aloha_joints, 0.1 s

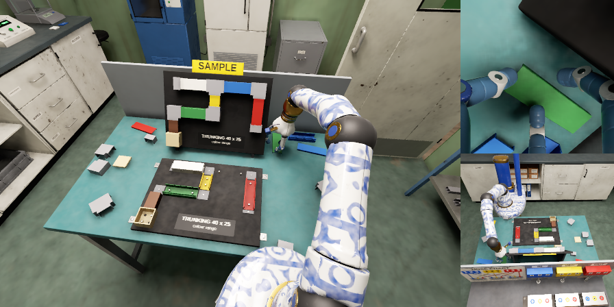R joints 13 58 28 61 -16 65 -1, 663 40 894, 0 16 -99, 99 17 2, 46, tips 0 -31 146, 27 16 146, -26 15 146. Torso joints 532. Base. Camera 18 160 1554, 65 8 -76, 12 -99 0
[0.232, 1.013, 0.481, 1.067, -0.272, 1.129, -0.017, 0.32, 0.000, -0.031, 0.146, 0.027, 0.016, 0.146, -0.026, 0.015, 0.146, 0.532, 0.000, 0.000, 0.000]

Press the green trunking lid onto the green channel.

[0.229, 1.023, 0.477, 1.071, -0.274, 1.114, -0.016, 0.30, 0.000, -0.029, 0.146, 0.025, 0.014, 0.146, -0.023, 0.014, 0.145, 0.532, 0.000, 0.000, 0.000]
